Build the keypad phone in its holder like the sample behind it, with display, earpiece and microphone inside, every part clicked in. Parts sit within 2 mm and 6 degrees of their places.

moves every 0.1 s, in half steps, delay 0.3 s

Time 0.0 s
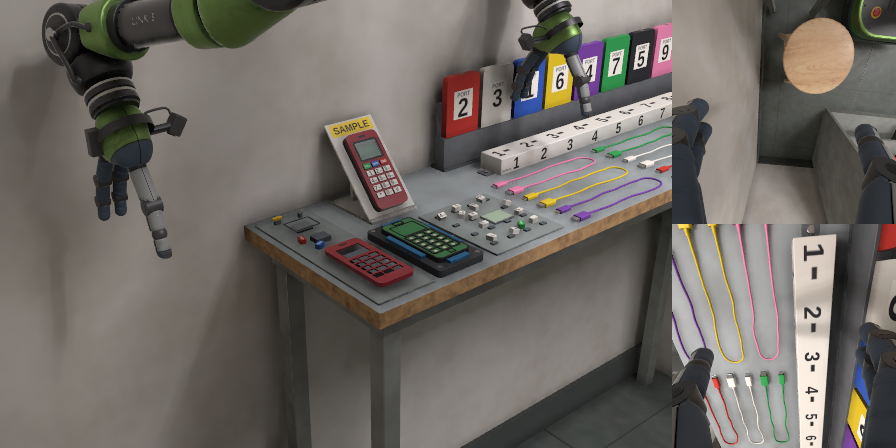C526 R592606597500600500438500579126t500425646i512574647m488574647e610522534 L435606475500600500562500421126t500575645i512426647m488426647e492522442

R502498498 L502498498
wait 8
R502500496502500502500 L504500498502500502500
R502512492512500508500 L508512496510500510500
R500524482522500516500 L516524494518502518500
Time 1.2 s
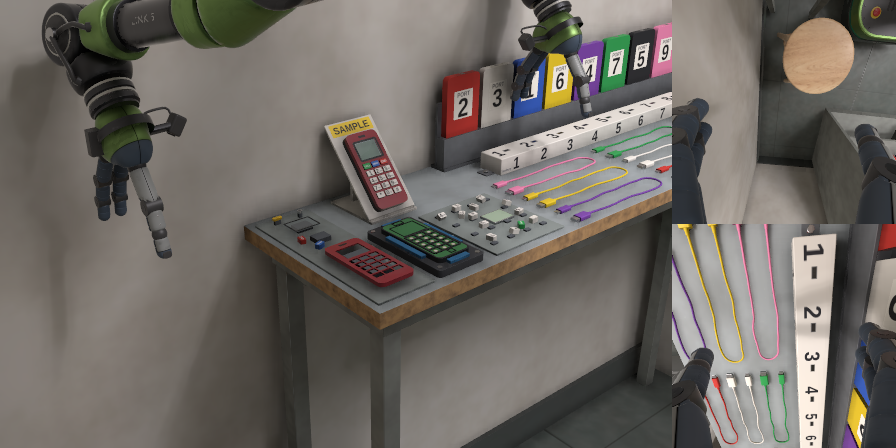C526 R592606597500600500438500579126t500425646i512574647m488574647e610522534 L435606475500600500562500421126t500575645i512426647m488426647e492522442

R494526460524502526500 L538528490522518522500
R488520436522502534500 L562522486522538520500
R476516412518502540500 L592518486518558516500
R466514396514502544500 L610516488514572514500
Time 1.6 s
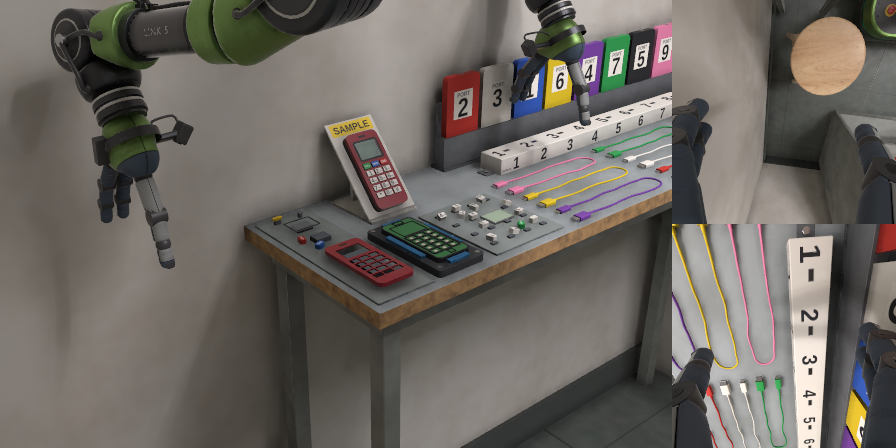C526 R592609596494600507439491578126t500425646i512574647m488574647e612527529 L436609475494600506561509421126t500575645i512426647m488426647e497527439

R456512388508500544500 L620514494510580510500
R452512386502500542500 L622512496506582508500
R450510386498498540500 L622510498502582504500
R448510386494498538500 L622508500498582502500
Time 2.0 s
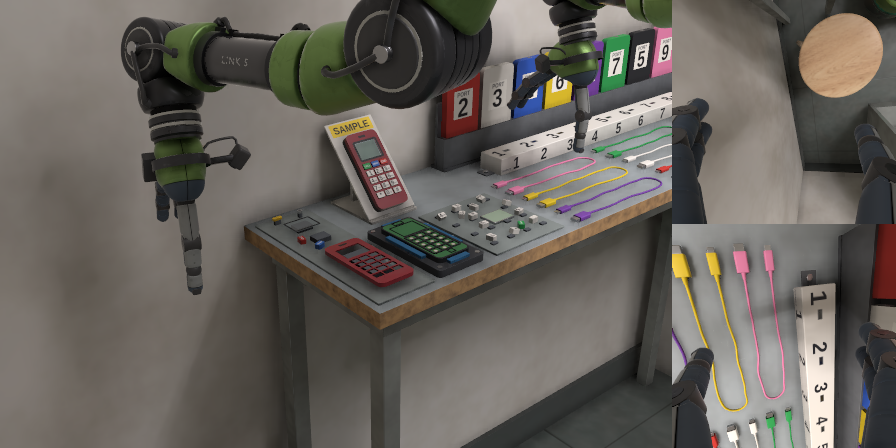C526 R587612581471594518445468577126t500425646i512574647m488574647e621541507 L452612473489597520528523407126t500575645i512426647m488426647e518541427

R448508386490498534500 L622506502494582498500
R446506388486498530500 L624506504490582494500
R446504388482496528500 L622506508488582488500
R444504390478496526500 L616506512486580484500
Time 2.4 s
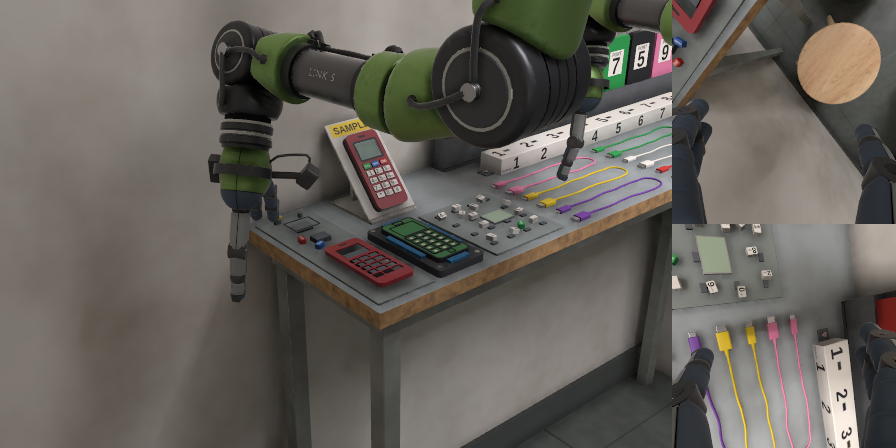C526 R576614559448584516454457578126t500425646i512574647m488574647e628547484 L476614473500597524474523406126t500575645i512426647m488426647e539547413

R442506390474498522500 L594504512486566482500
R442506392470498520500 L570504510488548484500
R440506392466500516500 L538502508492526488500
R440504396464502514500 L518500504496512494500
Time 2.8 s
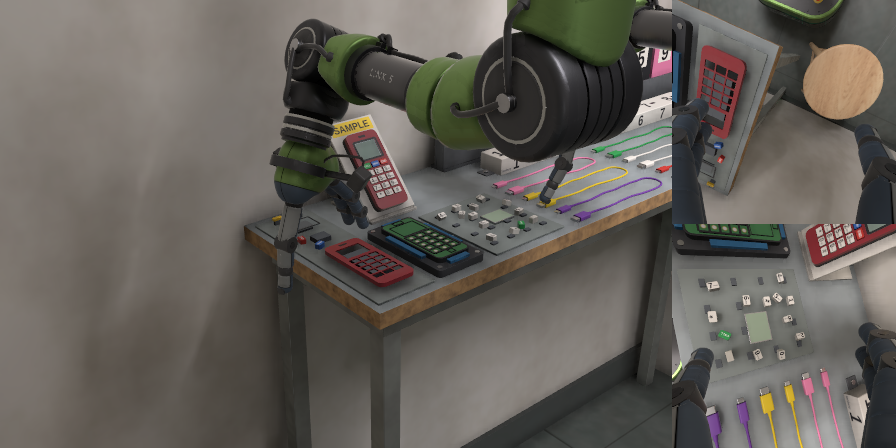C526 R567614542437577507459459581126t500425646i512574647m488574647e631548477 L495615475514598514438520424126t500575645i512426647m488426647e543548408

R448504416466502508500
R460502440470502502500
R478500468480500500500
hold
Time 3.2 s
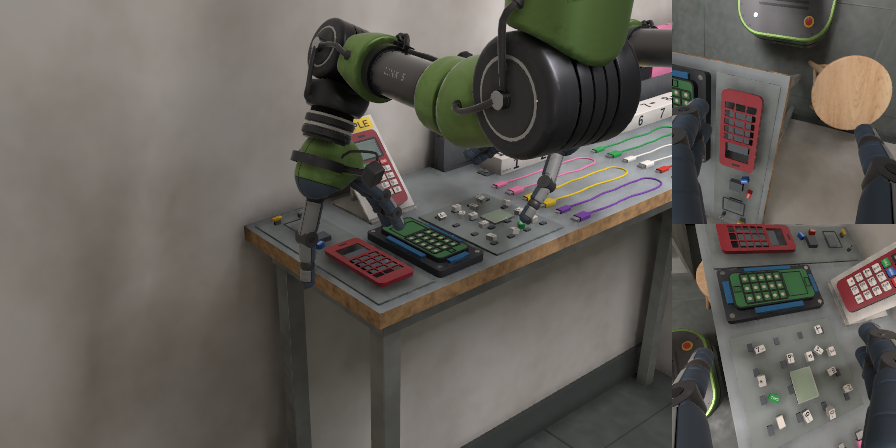C526 R555616521430570491463474589126t500425646i512574647m488574647e633548473 L501616476522597506427520435126t500575645i512426647m488426647e543548409

hold
R502500498
hold
hold
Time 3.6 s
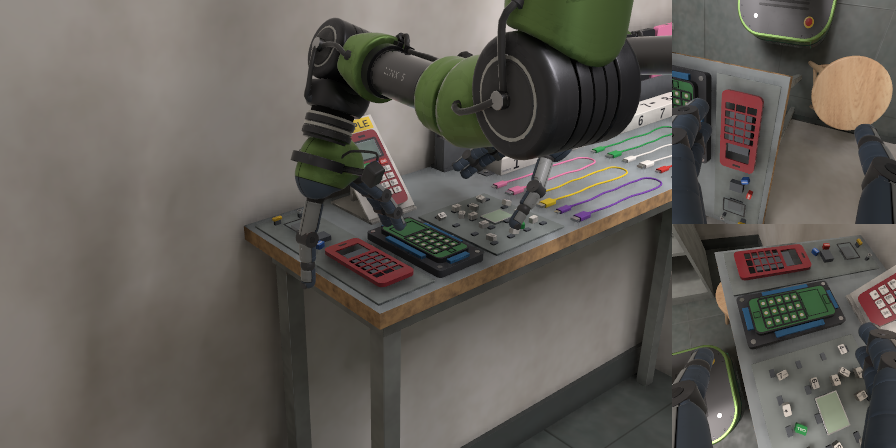C526 R552616517430570485463482591126t500425646i512574647m488574647e632548474 L501616476522597506427521434126t500575645i512426647m488426647e543548409

hold
hold
L502498498
R502498498
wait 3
B501499500
R500500498 L500500498 B506492500
B514480500
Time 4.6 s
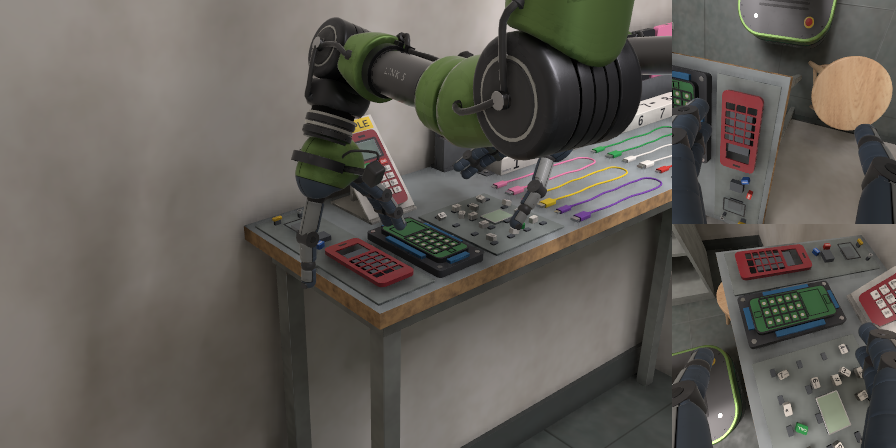C526 R552616517430569485463482591126t500425646i512574647m488574647e632548474 L502615476522597506427521434126t500575645i512426647m488426647e543548409

B522468500
B526463500
B525465500
B519474500
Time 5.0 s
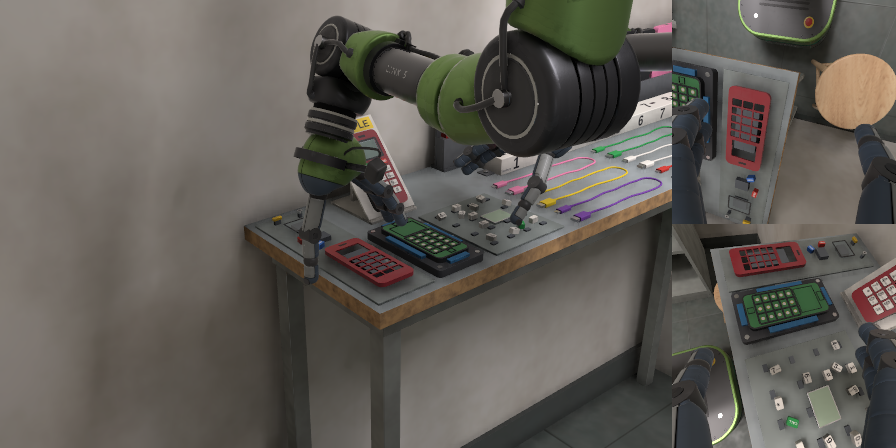C526 R554615524430570485463482591126t500425646i512574647m488574647e635548483 L504615483522597507428521435126t500575645i512426647m488426647e546548418

B509488500
hold
hold
hold
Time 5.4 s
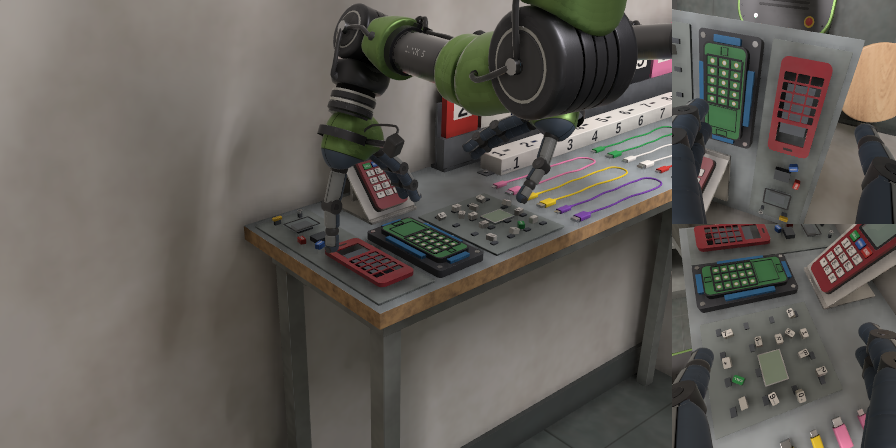C526 R560617542429569484463483591126t500425646i512574647m488574647e638548496 L509616501522597505427520434126t500575645i512426647m488426647e550548431

hold
hold
hold
hold
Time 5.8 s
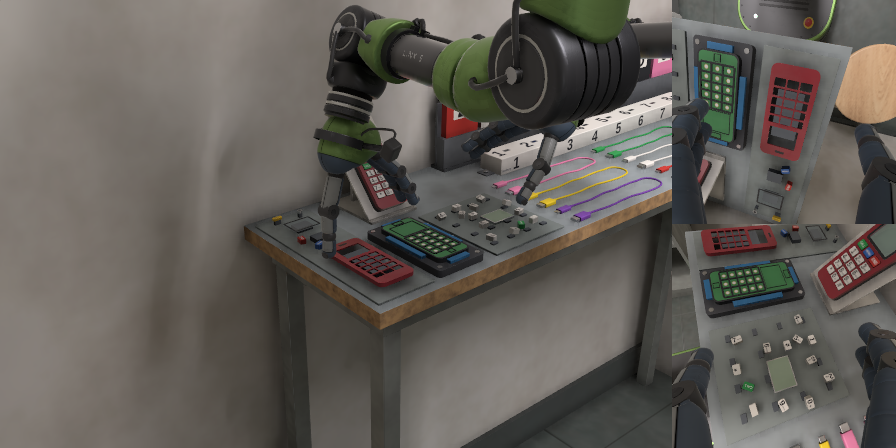C526 R558615537430570485463482591126t500425646i512574647m488574647e639548495 L508615496522597507428521434126t500575645i512426647m488426647e550548430

hold
hold
hold
hold
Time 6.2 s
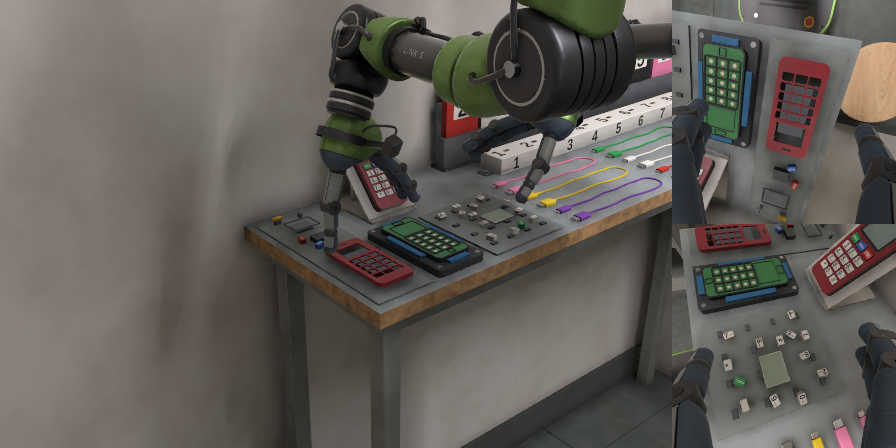C526 R559616540430569485463483591126t500425646i512574647m488574647e638548496 L508616499522597506427520434126t500575645i512426647m488426647e550548431

hold
L498498508t500492500i500508500m500508500
L494498512502502502500t500488500i500512500m500512500
L490496518502504504500t500489500i500511500m500511500
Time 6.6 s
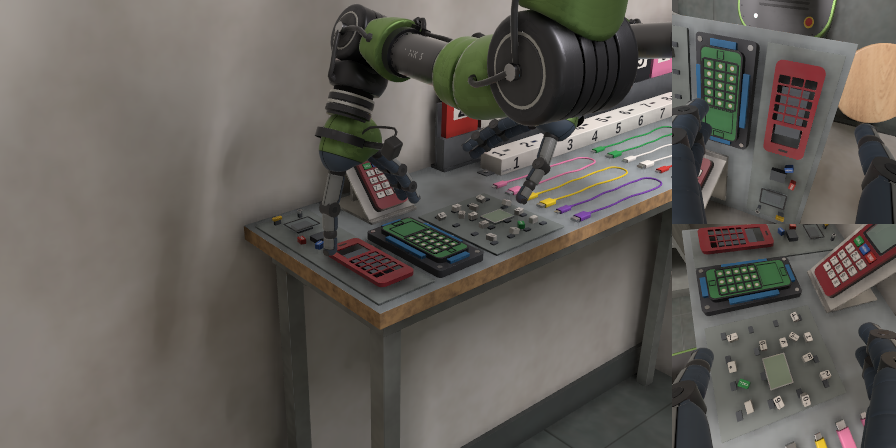C526 R559616539430570485463482591126t500425646i512574647m488574647e638548496 L508616498522597506427521434126t500575645i512426647m488426647e550548431

R502498496 L488496522502506504500t500489500i500511500m500511500
L486496526502506504500t500489500i500511500m500511500
L484498528504506504500t500489500i500511500m500511500
L484500528504506504500t500489500i500511500m500511500
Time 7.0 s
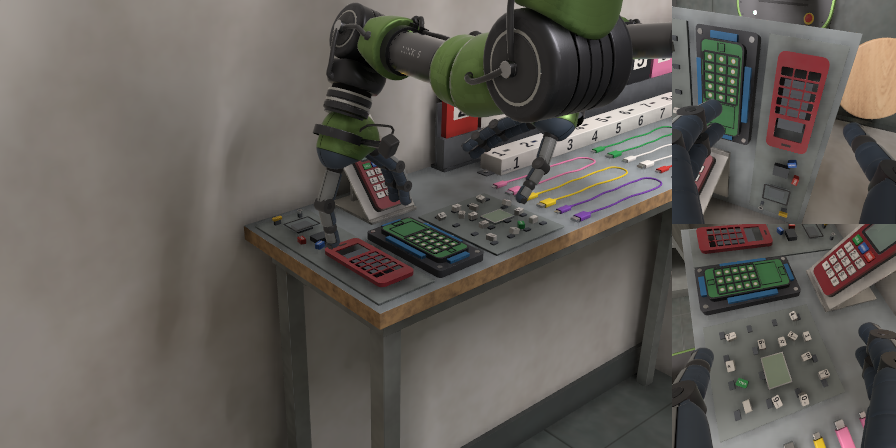C526 R559616539430569485463482591126t500425646i512574647m488574647e638548496 L507615500521598506426520436107t500563646i512438647m488438647e549547432

L484498530504506504500t500489500i500511500m500511500
L484498528502504504500t500489500i500511500m500511500
L484498528502504504500t500489500i500511500m500511500
L484500528504504504500t500489500i500512500m500512500
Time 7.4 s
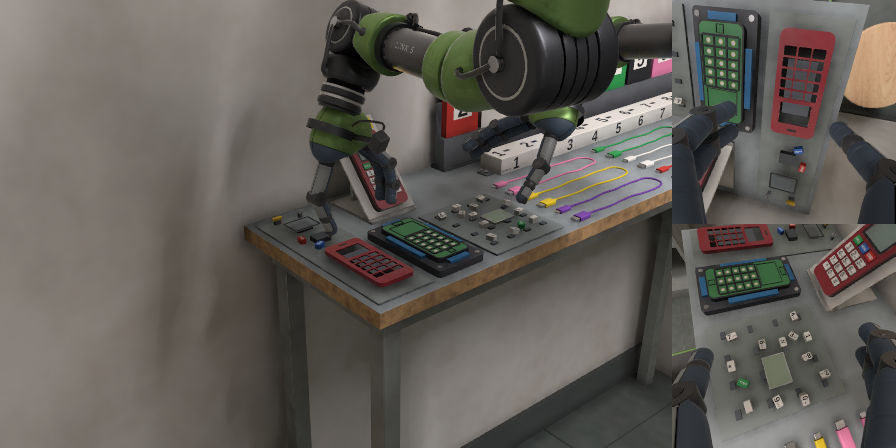C526 R559616539430569485463482591126t500425646i512574647m488574647e639548496 L504615505519598507423520439080t500549646i512452647m488452647e547547436

L486500526504506504500t500488500i500512500m500512500
L484500528504506504500t500487500i500512500m500512500
L484500528504506504500t500487500i500513500m500513500
L484502528504506504500t500487500i500513500m500513500
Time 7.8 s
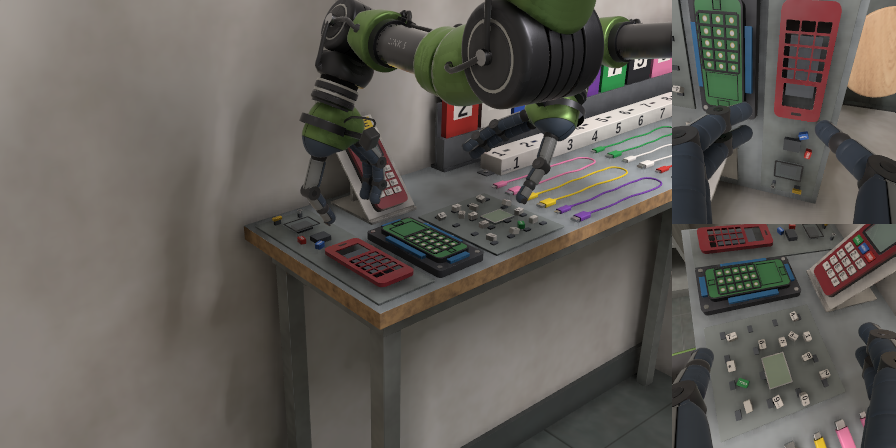C526 R559616539430569485463482591126t500425646i512574647m488574647e639548496 L501615511517598508421519441053t500536646i512466647m488466647e545547440

L484502528504506504500t500497499i500502499m500502499
L484502526502506504500t500486495i500511497m500511497
L484502526502504504500t500495500i500504500m500504500
L484502528504504504500t500497501
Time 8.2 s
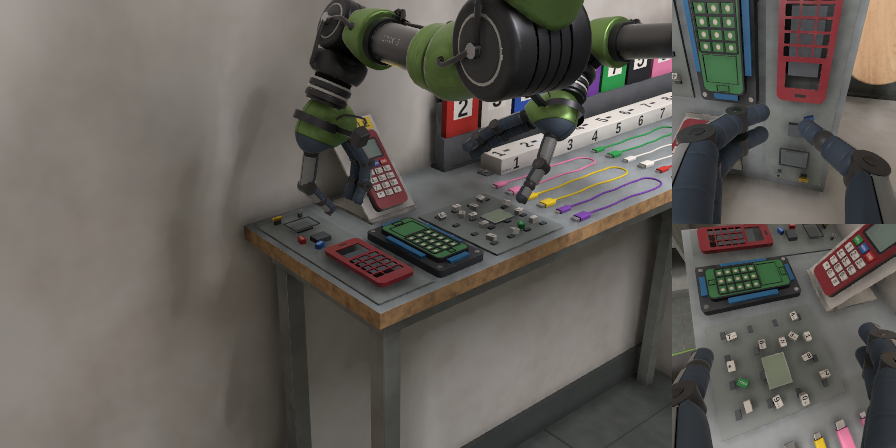C526 R559616539430569485463482591126t500425646i512574647m488574647e639548496 L498616516515598510419518445023t500520646i512480647m488480647e543546444

L486502526504504504500t500496499i500504499m500504499
L486502528504506504500t500480490i500517493m500517493
L486504526504506504500t500502500i500501500m500501500
L484504528504506504500t500508503
